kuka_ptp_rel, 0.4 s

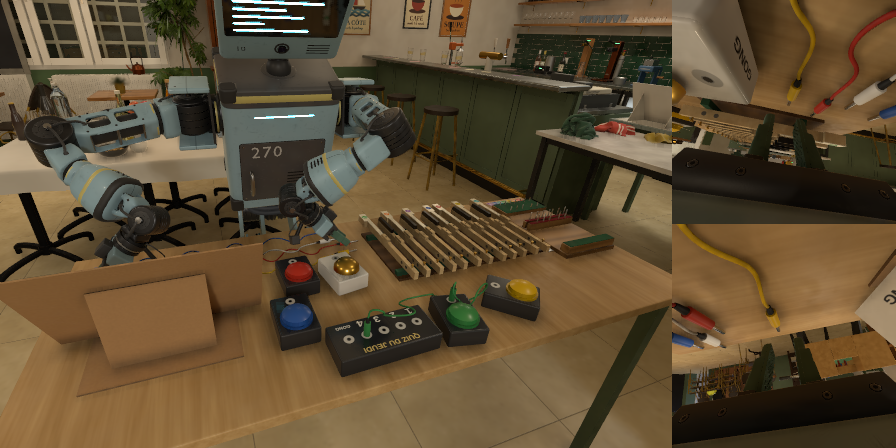R joints 103 75 -115 122 39 -100 -37, 361 -518 59, 6 -72 -69, 100 8 0, 26. L joints 115 -1 -125 106 97 -100 17, 328 124 60, -2 72 -69, -100 -2 0, 26. Torso joints 444. Base. Camera 1207 -208 602, -84 29 -47, 32 95 2

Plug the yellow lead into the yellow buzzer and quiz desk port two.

R: PTP_REL {A1 -1.25, A2 -0.14, A3 -0.41, A4 -0.73, A5 -0.62, A6 0.97, A7 0.75}
L: PTP_REL {A1 -1.36, A2 -0.45, A3 -0.48, A4 -1.16, A5 -0.26, A6 0.39, A7 0.42}
